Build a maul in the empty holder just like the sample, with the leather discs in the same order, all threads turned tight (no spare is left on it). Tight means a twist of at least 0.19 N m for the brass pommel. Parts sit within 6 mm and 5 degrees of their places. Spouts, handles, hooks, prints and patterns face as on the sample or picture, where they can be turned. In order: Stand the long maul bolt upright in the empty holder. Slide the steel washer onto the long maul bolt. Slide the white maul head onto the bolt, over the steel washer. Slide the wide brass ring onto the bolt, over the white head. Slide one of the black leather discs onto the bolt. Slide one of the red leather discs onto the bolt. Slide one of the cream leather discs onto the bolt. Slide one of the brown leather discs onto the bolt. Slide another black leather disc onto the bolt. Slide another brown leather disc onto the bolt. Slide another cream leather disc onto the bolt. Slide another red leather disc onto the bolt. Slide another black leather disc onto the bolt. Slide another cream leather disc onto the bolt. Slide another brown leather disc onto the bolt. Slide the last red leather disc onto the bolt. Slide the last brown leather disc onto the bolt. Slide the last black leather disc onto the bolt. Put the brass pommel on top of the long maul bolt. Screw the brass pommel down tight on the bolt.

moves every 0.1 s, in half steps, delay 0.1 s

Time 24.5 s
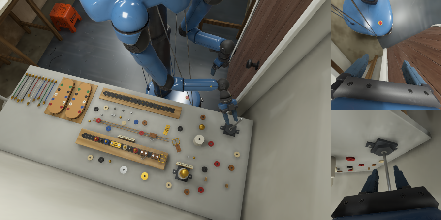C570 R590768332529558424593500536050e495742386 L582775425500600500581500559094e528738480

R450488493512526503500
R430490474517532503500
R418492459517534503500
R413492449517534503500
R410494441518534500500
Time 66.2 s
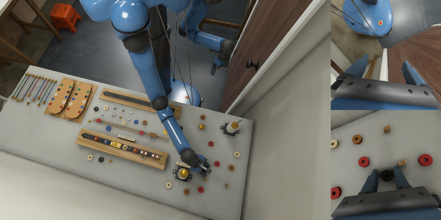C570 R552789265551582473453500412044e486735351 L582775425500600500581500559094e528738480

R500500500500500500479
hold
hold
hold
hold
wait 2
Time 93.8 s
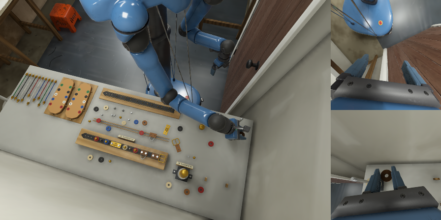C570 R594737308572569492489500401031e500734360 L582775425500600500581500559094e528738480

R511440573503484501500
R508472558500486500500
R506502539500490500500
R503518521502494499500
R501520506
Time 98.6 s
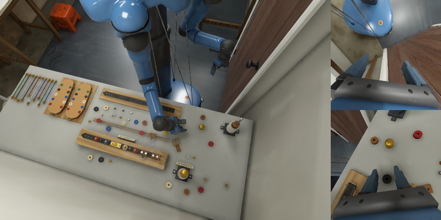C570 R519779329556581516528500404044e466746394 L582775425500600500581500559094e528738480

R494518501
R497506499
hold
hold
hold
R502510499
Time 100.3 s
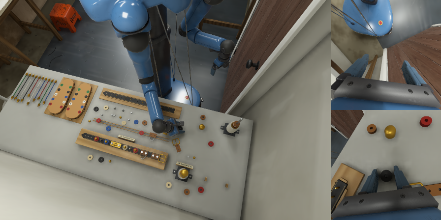C570 R518789329555582517530500405039e465746396 L582775425500600500581500559094e528738480

hold
hold
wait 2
R500488500
R504472500
R517454498500504500500
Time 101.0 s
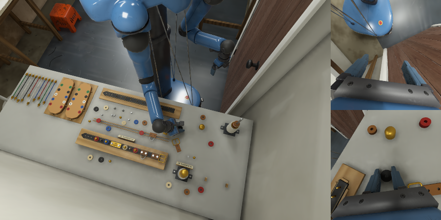C570 R518787329555582517530499404032e465746396 L582775425500600500581500559094e528738480

R534438497500506500500
R556432497500506500500
R574434498502508499500
R582438496502508499500
R584442495500508500500
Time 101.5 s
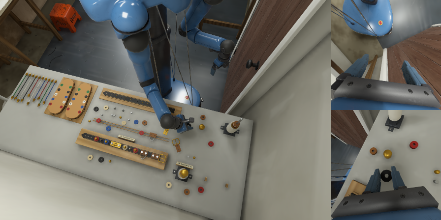C570 R532771328556582514524500403032e467746391 L582775425500600500581500559094e528738480

R586442494500508500500
R586442494500508500500
R584440495500508500500
R582440496501506497500
R582440496501506497500
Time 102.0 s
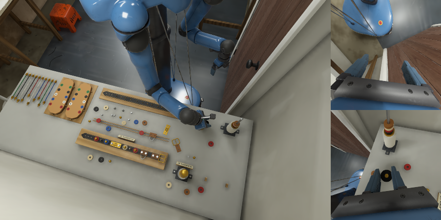C570 R556755327556582509516500401032e477745377 L582775425500600500581500559094e528738480

R582438496500508500500
R581436497500508500500
R580434495500506500500
R578432496500506500500
R575432495499506498500
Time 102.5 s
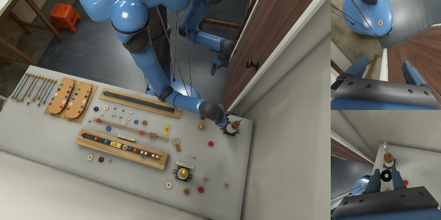C570 R579737326556582506510500401032e495738365 L582775425500600500581500559094e528738480

R572440497499506498500
R564452496500506500500
R549480496500506500500
R532506498
R513520500
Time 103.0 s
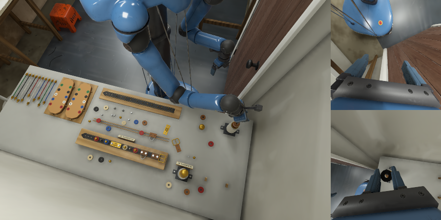C570 R596726326557582503505500400032e511729359 L582775425500600500581500559094e528738480

R503520501
R498512501
hold
R500500500
hold
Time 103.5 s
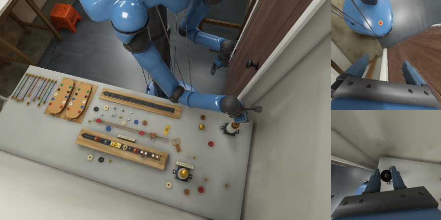C570 R596729326557582503504500400032e510729360 L582775425500600500581500559094e528738480

hold
hold
R497500499500502500500
R497502499
R500506500
R500508500
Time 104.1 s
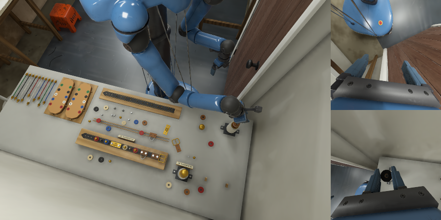C570 R596730325557582502503500400032e510730360 L582775425500600500581500559094e528738480

R500516500
R500526500499500498500
R500546500
R498566501
R498576501
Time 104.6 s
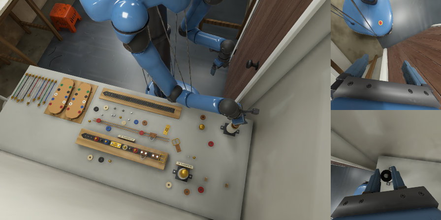C570 R596739325557582502504500400032e507732362 L582775425500600500581500559094e528738480

R500572500
R500552500
R500532500
R500516500
R498508501500500500510
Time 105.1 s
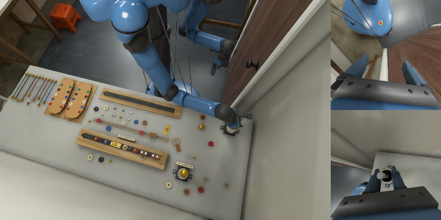C570 R596753325558582502504500400032e502736366 L582775425500600500581500559094e528738480

R498504501
hold
hold
hold
hold
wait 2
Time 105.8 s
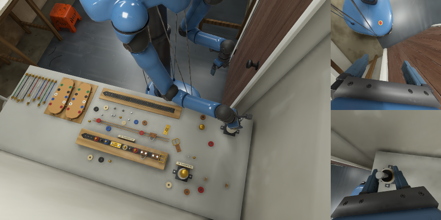C570 R596754325558582502504500400042e501736366 L582775425500600500581500559094e528738480

R489494501
R475488499500500500503
R456484497
R439480489501502502500
R435486462
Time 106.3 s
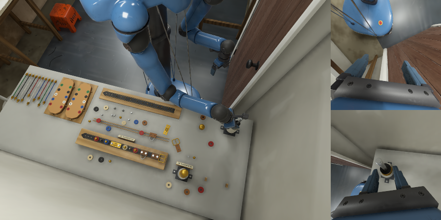C570 R589751325557582502503500400042e498737367 L582775425500600500581500559094e528738480

R438496432499502503500
R447504412
R456508404502502504500
R461510401500504504500
R461512401499504503500
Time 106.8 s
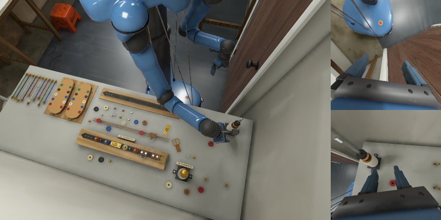C570 R575751304555583501501501400045e494736359 L582775425500600500581500559094e528738480

R463510400
R463510400499504503500
R463510400
R463510400499504503500
R461510401
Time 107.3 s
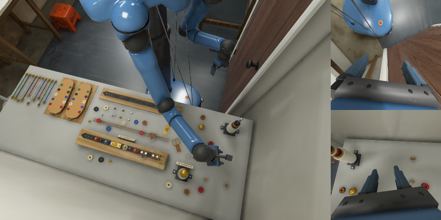C570 R565755276554584500499500400045e495729344 L582775425500600500581500559094e528738480

R459510402498504501500
R456510404498504501500
R452510405499506503500
R448510410500508500500
R441510415499508498500
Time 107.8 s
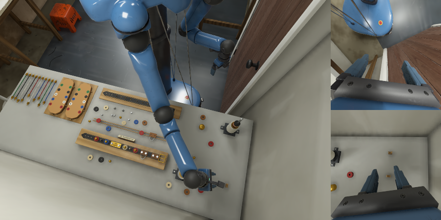C570 R553758249553585497495500400045e493715326 L582775425500600500581500559094e528738480

R426514429499512498500
R415514448499514498500
R412514474498516496500
R419512492497516495500
R440512504498512496500
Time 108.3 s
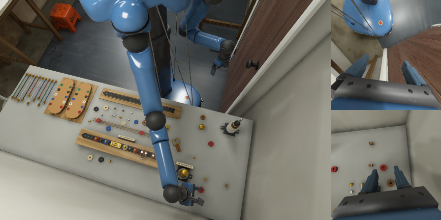C570 R532762234555583491482501402045e484708317 L582775425500600500581500559094e528738480

R464506504499508498500
R486502502
hold
R500500500
hold
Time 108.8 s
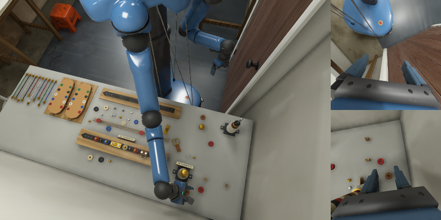C570 R525763235555582488478500403045e479714321 L582775425500600500581500559094e528738480

hold
R501508502e501510502 L500508500e500508500
R501524502e501526502 L500524500e500524500
R500540500e500538500 L500540500e499536503
R499550498e500542500 L500550500e499540503
R500548500e500542500 L500548500e499540503
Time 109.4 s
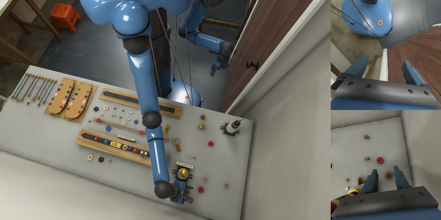C570 R525768235555582487478500403045e479719321 L582781425500600500581500559094e528742480

R500542500e500542500 L501542502e498540501
R500540500e500542500 L501540502e500540500
R500540500e500542500 L498540501e501540502
R500532500e500542500 L500532500e502542499
R500516500e500532500 L500516500e504532498
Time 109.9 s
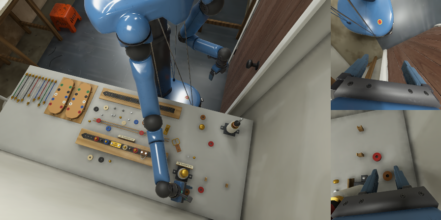C570 R525781235555582487478500403045e479730321 L582793425500600500581500559094e527754480

hold
hold
hold
hold
R500500500499500498500
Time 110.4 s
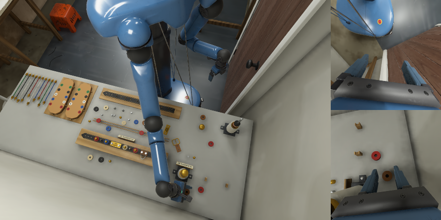C570 R525783235555582487478500403045e479734321 L582795425500600500581500559094e528758480

R499502498
hold
hold
hold
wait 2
R501510502
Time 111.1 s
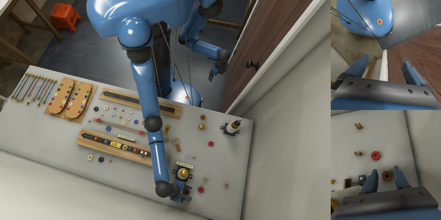C570 R525783235556582487478500403045e479734321 L582795425500600500581500559094e528758480

R501522502
R501526502
R501522502
R501516502
R500508500
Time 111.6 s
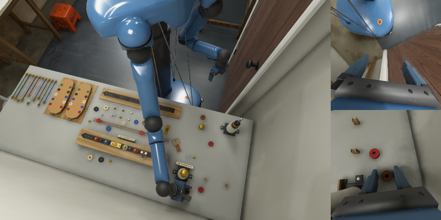C570 R525789235556582487478500403045e479734321 L582795425500600500581500559094e528758480

hold
hold
R500500500500500500478
hold
hold
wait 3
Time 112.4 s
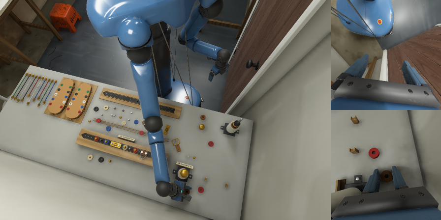C570 R525789235556582487478500402032e479734321 L582795425500600500581500559094e528758480

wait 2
R500494500 L500496500
R500482500e500484500 L500484500e500484500
R498468501e500468500 L500466500e500466500
R498454501e501460502 L500454500e502458499
R499448503e501460502 L501450502e504460498
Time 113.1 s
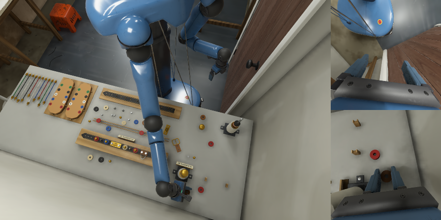C570 R525785235556582487478500403031e479730321 L582791425500600500581500559094e528754480

R501452502e500460500 L501454502e502460499
R502460499e500460500 L500460500e501460502
R500464500e500460500 L500462500e501460502
R500464500e500460500 L500464500e501460502
R500472500e500460500 L500472500e497458504
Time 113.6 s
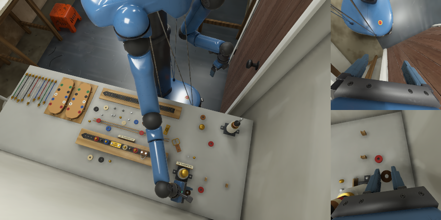C570 R525773235556582487478500403031e479719321 L582779425500600500581500559094e528743480

R500486500e500474500 Le497474504
hold
hold
hold
hold
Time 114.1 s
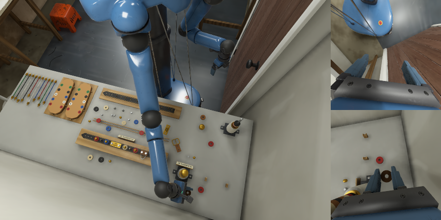C570 R525769235556582487478500403031e479714321 L582776425500600500581500559094e528738480

R511492499500498500500
R523484498501494502500
R544474494500490504500
R564466496500486504500
R579456511500484504500
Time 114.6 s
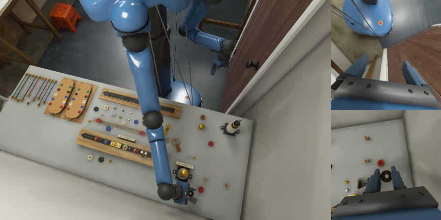C570 R528767235556582489481500402031e482710318 L582775425500600500581500559094e528738480

R583452529502484504500
R577456549501488502500
R569458565501490502500
R563464576500492500500
R559464581500494500500
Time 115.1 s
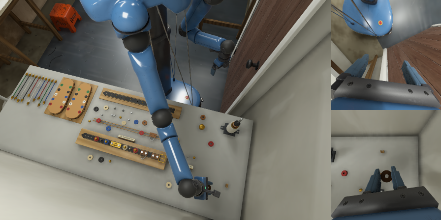C570 R551755244553584497495500400031e492710321 L582775425500600500581500559094e528738480

R553468583502496499500
R551468587501496497500
R549470588501496497500
R549468588502496499500
R547468588
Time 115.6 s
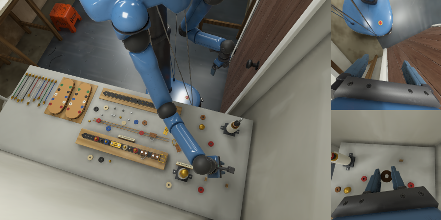C570 R566745268554584499499499400031e497721335 L582775425500600500581500559094e528738480

R546468587501498497500
R548466586
R548464586502496499500
R548462586
R546464587499498498500
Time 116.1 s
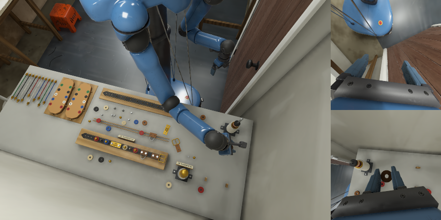C570 R577737289555583500500500400031e502727346 L582775425500600500581500559094e528738480

R548464586499498498500
R549462583501498497500
R549466583501498497500
R545476580
R537494562501498497500
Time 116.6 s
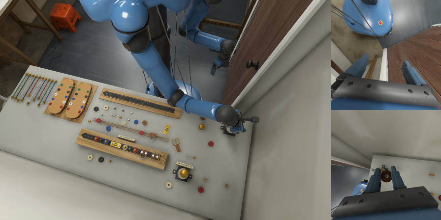C570 R591726316557582501502500400031e510728355 L582775425500600500581500559094e528738480

R524512542
R512522521
R503522505
R500512500
hold
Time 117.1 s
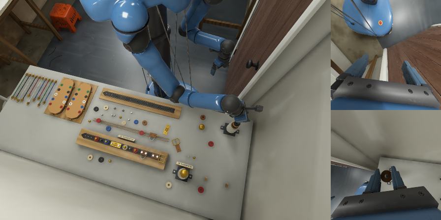C570 R597729326557582502503500400031e510729360 L582775425500600500581500559094e528738480

hold
hold
hold
R497502499500498500500
R497504499
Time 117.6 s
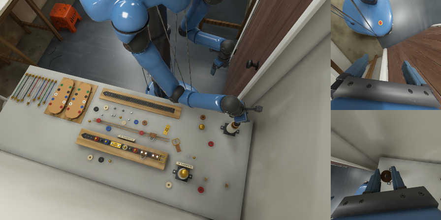C570 R597729326557582502503500400031e510730360 L582775425500600500581500559094e528738480

R497506499
R500508500
R500514500
R500524500
R500542500
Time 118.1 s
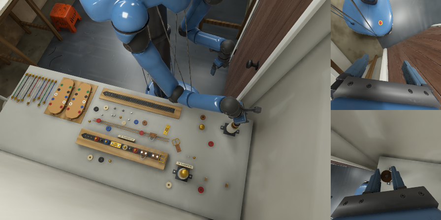C570 R597732326557582502504500400031e509730361 L582775425500600500581500559094e528738480

R500560500
R498568501
R498566501
R500548500
R500530500
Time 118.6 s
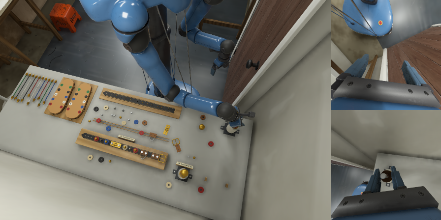C570 R596749326557582503504500400031e504734365 L582775425500600500581500559094e528738480

R500514500498500501500
R500508500498500501511
R501502502500500500500
hold
R500500500
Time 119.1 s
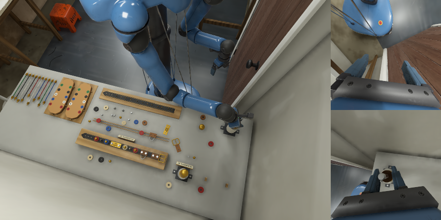C570 R597752326557582502504500400041e502735366 L582775425500600500581500559094e528738480

hold
hold
hold
R487494500
R473490500500500500503
R453486498
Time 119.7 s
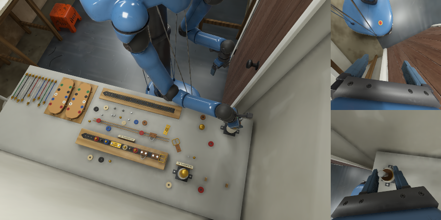C570 R595751325557582502504500400042e502736366 L582775425500600500581500559094e528738480

R436482491500502500500
R420490476500506500500
R410502461501506502503
R408514451501506502500
R411522445500508500500
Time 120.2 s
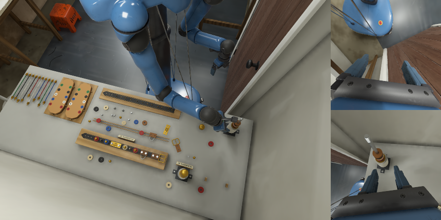C570 R575749319557582500500500400045e492740367 L582775425500600500581500559094e528738480

R412526442501508502500
R413526444501506502500
R412528447498506501500
R412528447498506501500
R410526448501506502500
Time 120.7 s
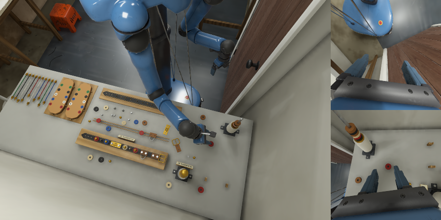C570 R550757303557582496494500400045e481742368 L582775425500600500581500559094e528738480

R410526448501506502500
R410528448500508500500
R412528447500508500500
R413526444499506503500
R414524441499506503500
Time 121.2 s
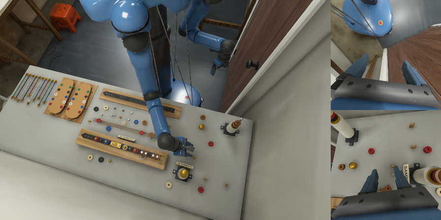C570 R526764288556582493488500401045e474742366 L582775425500600500581500559094e528738480

R419526437500506500500
R424526430500506500500
R433524421498506501500
R445522413498506501500
R456524408500506500500
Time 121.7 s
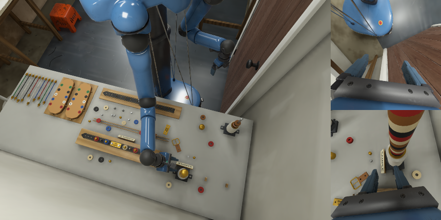C570 R507771271556582491483500401045e469739354 L582775425500600500581500559094e528738480

R467526405500506500500
R479532410498506501500
R489536426498504501500
R495534453
R499526480498502501500
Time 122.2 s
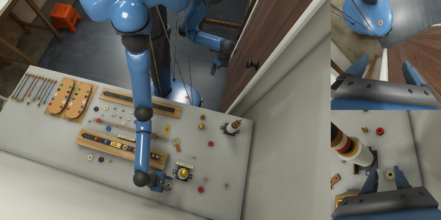C570 R499780245556582488479501402045e467727334 L582775425500600500581500559094e528738480

R502514495
hold
hold
hold
hold
R501512502
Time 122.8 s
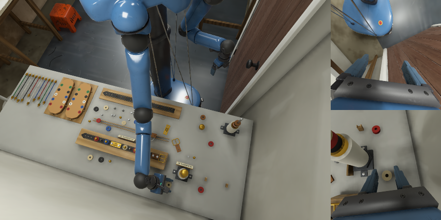C570 R499783244556582487478500402045e467725331 L582775425500600500581500559094e528738480

R503524501502500499500
R503526501
R503524501
R501516502
R500506500
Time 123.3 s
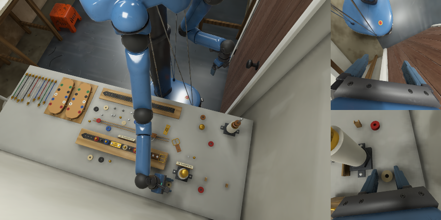C570 R500788244556582488478501402045e467723330 L582775425500600500581500559094e528738480

hold
hold
R500500500500500500478
hold
hold
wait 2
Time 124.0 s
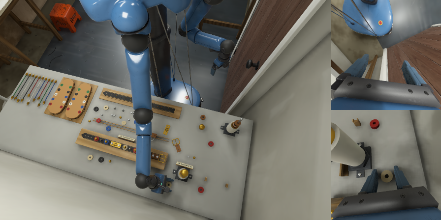C570 R500789244556582488478501402038e467723329 L582775425500600500581500559094e528738480

hold
hold
hold
R500488500
R501472506
R502454528500498500500
